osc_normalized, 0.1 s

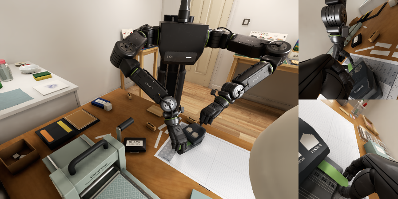R 584 -52 17, 0 0 -100, 89 45 0, 19, tips 13 23 105, 20 54 105, 6 55 106, -8 33 55, -18 33 49. L 492 68 80, 10 -16 -98, -49 85 -19, 0, tips 18 -37 67, 15 -40 104, 5 -37 63, -9 -34 55, -19 -32 50. Base. Camera 999 -198 520, -85 2 -53, 0 100 4

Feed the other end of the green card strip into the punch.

[0.000, 0.000, 0.000, 0.000, 0.000, 0.000, 0.91, 0.000, 0.000, 0.000, 0.000, 0.000, 0.000, 0.000, 0.000, 0.000, 0.000, 0.000, 0.000, 0.000, 0.000, 0.000, 0.000, 0.000, 0.000, 0.000, 0.000, 0.000, 1.00, 0.000, 0.000, 0.000, 0.000, 0.000, 0.000, 0.000, 0.000, 0.000, 0.000, 0.000, 0.000, 0.000, 0.000, 0.000, 0.000, 0.000, 0.000]
